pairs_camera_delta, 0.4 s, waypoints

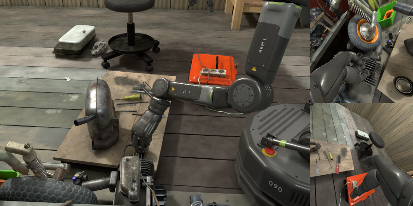R 197 -414 1215, 0 82 58, -65 -44 62, 96, tips 15 -12 123, 21 106 124, 4 106 125, -13 107 122, -28 104 102. L -47 149 1034, 0 81 59, 70 -42 58, 13, tips 16 -32 125, 24 -60 125, 7 -61 125, -10 -41 64, -22 -40 58. Camera 965, 0 -82 -58

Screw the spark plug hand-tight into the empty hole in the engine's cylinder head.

R: position x=+0 y=+0 z=+1 | L: position x=-2 y=-2 z=+3 rotation rx=-0.6 ry=-40.3 rz=-28.7 grip=-1 thumb thumb_x=-1 thumb_y=+0 thumb_z=-1 index index_x=+0 index_y=+0 index_z=+0 middle middle_x=+0 middle_y=+0 middle_z=+0 ring ring_x=+0 ring_y=+0 ring_z=+1 little little_x=+0 little_y=+0 little_z=+0
